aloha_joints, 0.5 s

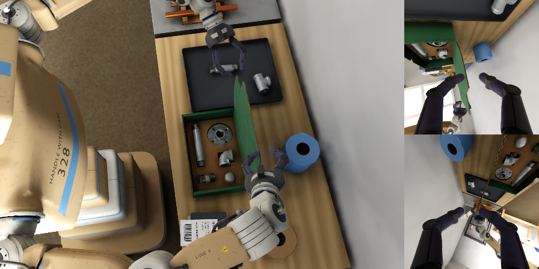R joints 99 20 -80 44 -64 32 -63, 596 -107 326, 25 74 -62, -93 2 -36, 28, tips 0 -23 146, 0 22 146. L joints 91 40 -116 61 -8 43 -26, 593 212 202, 34 -79 -51, 94 27 20, 27, tips 0 22 146, 0 -22 147. Torso joints 526. Base. Camera 393 -334 1181, 6 33 -94, 99 -15 1
[1.588, 0.693, -2.020, 1.056, -0.134, 0.757, -0.454, 0.22, 0.000, 0.022, 0.146, 0.000, -0.022, 0.147, 1.724, 0.355, -1.403, 0.763, -1.122, 0.556, -1.106, 0.22, 0.000, -0.023, 0.146, 0.000, 0.022, 0.146, 0.526, 0.000, 0.000, 0.000]

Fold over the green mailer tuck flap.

[1.589, 0.690, -2.018, 1.060, -0.136, 0.751, -0.452, 0.22, 0.000, 0.022, 0.146, 0.000, -0.022, 0.146, 1.715, 0.371, -1.386, 0.791, -1.125, 0.540, -1.100, 0.22, 0.000, -0.022, 0.146, 0.000, 0.022, 0.146, 0.526, 0.000, 0.000, -0.001]
